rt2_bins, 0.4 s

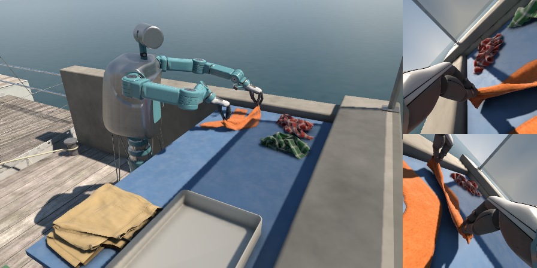R 552 -52 79, 18 -2 -98, 98 -10 18, 0, tips 15 38 126, 21 51 126, 6 50 126. L 760 165 78, 20 -5 -98, -95 24 -21, 0, tips 14 -43 124, 22 -45 124, 5 -49 126. Base. Camera 529 -1573 752, -7 89 -46, 100 6 -3

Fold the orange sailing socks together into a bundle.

0 122 131 163 126 108 127 255 128 128 128 128 128 128 128 128 128 122 131 163 123 109 129 255 128 128 128 128 128 128 128 128 128 128 128 128
